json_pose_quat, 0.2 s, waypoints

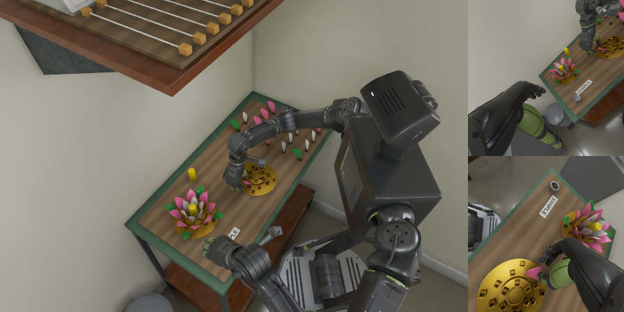R 418 -196 100, -27 -37 -89, 52 72 -46, 19, tips 15 30 125, 24 63 126, 6 64 126, -10 40 62, -22 40 57. L 461 202 310, 0 0 -100, -70 72 0, 96, tips 15 12 123, 21 -106 124, 4 -106 125, -13 -107 122, -28 -104 102. Base. Camera 409 547 1192, 3 -63 -78, -100 0 -4
{"right": {"position": [0.418, -0.196, 0.100], "rotation": [0.073, -0.297, -0.925, 0.225], "gripper": 0.019, "thumb": [0.015, 0.030, 0.125], "index": [0.024, 0.063, 0.126], "middle": [0.006, 0.064, 0.126], "ring": [-0.010, 0.040, 0.062], "little": [-0.022, 0.040, 0.057]}, "left": {"position": [0.461, 0.202, 0.310], "rotation": [0.001, 0.377, -0.926, -0.001], "gripper": 0.096, "thumb": [0.015, 0.012, 0.123], "index": [0.021, -0.106, 0.124], "middle": [0.004, -0.106, 0.125], "ring": [-0.013, -0.107, 0.122], "little": [-0.028, -0.104, 0.102]}, "base": [0.000, 0.000, 0.000]}

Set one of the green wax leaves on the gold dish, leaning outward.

{"right": {"position": [0.420, -0.203, 0.116], "rotation": [0.081, -0.325, -0.916, 0.223], "index": [0.024, 0.064, 0.126], "middle": [0.006, 0.064, 0.125], "ring": [-0.010, 0.041, 0.064], "little": [-0.022, 0.039, 0.059]}}
